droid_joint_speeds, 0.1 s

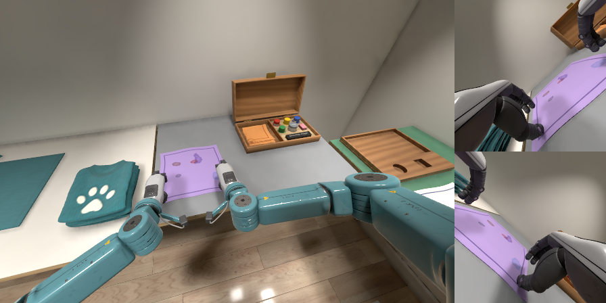R joints 62 32 -91 111 -19 -79 95, 552 -95 27, 54 0 -84, 84 0 54, 35, tips 15 23 124, 21 72 125, 4 73 125. L joints 39 29 -63 111 -25 -68 74, 557 104 28, 53 -1 -85, -85 1 -53, 35, tips 15 -22 124, 21 -72 126, 4 -72 126. Torso joints 244. Base. Head -14 43. Camera 174 -20 522, 70 -18 -69, -25 -97 0

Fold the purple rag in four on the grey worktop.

[-0.23, 0.11, -0.24, 0.61, -0.35, -0.57, 0.02, 0.58, 0.000, 0.000, 0.000, 0.000, 0.000, 0.000, 0.000, 0.000, 0.000, -0.40, 0.15, -0.17, 0.62, -0.40, -0.40, 0.03, 0.60, 0.000, 0.000, 0.000, 0.000, 0.000, 0.000, 0.000, 0.000, 0.000, -0.002, 0.000, 0.000, 0.00, 0.00, 0.00]
